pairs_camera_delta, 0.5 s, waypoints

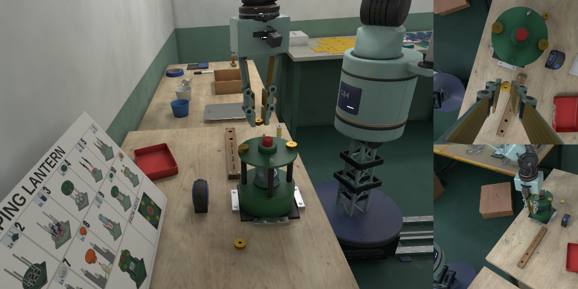R 108 -75 805, 6 87 48, -98 15 -15, 24. Base. Camera 525, -6 -87 -49

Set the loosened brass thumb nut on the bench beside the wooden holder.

position x=+4 y=+77 z=+74 rotation rx=+3.2 ry=+37.0 rz=+20.6 grip=-2 | base forward=+0 left=+0 turn_left=+0.0
